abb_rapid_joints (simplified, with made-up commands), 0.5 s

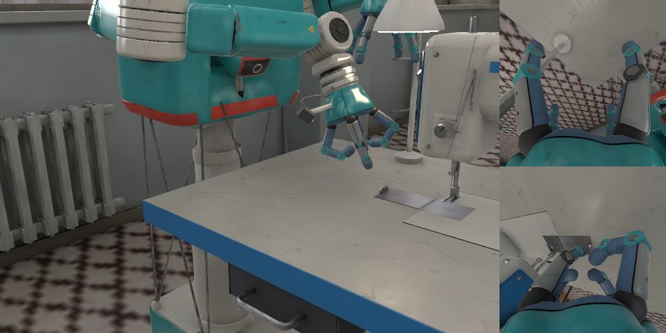R joints 82 44 -76 107 62 -78 -39, 513 -116 62, 41 3 -91, -48 86 -18, 6, tips 0 0 123, 19 0 91, 0 19 91, -19 0 91. L joints 100 43 -67 103 -75 97 -7, 410 86 215, 0 0 -100, 0 -100 0, 126, tips 0 73 123, 73 0 123, 0 -73 123, -73 0 123. Torso joints 355. Camera 911 -783 300, -68 67 -30, 71 70 -2
T_ROB_R: MoveAbsJ [81.8,44.0,-76.2,106.7,61.9,-78.4,-38.5], v10, fine, tool0;
T_ROB_R: g_MoveTo 5.8;
T_ROB_R: Set_thumb [0.0,0.2,123.3];
T_ROB_R: Set_index [19.3,0.0,90.8];
T_ROB_R: Set_middle [0.0,19.4,91.3];
T_ROB_R: Set_ring [-19.2,0.0,90.8];
T_ROB_L: MoveAbsJ [100.0,43.3,-66.8,103.3,-75.0,96.7,-7.2], v10, fine, tool0;
T_ROB_L: g_MoveTo 126.1;
T_ROB_L: Set_thumb [0.0,72.7,123.1];
T_ROB_L: Set_index [72.8,0.0,123.1];
T_ROB_L: Set_middle [0.0,-72.8,123.1];
T_ROB_L: Set_ring [-72.8,0.0,123.1];
Set_torso [354.8];

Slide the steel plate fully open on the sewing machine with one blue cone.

T_ROB_R: MoveAbsJ [81.3,36.0,-78.8,97.3,56.2,-74.4,-42.1], v150, fine, tool0;
T_ROB_R: g_MoveTo 5.9;
T_ROB_R: Set_thumb [0.0,-0.3,123.6];
T_ROB_R: Set_index [19.0,0.0,91.1];
T_ROB_R: Set_middle [0.0,18.9,91.3];
T_ROB_R: Set_ring [-19.2,0.0,91.4];
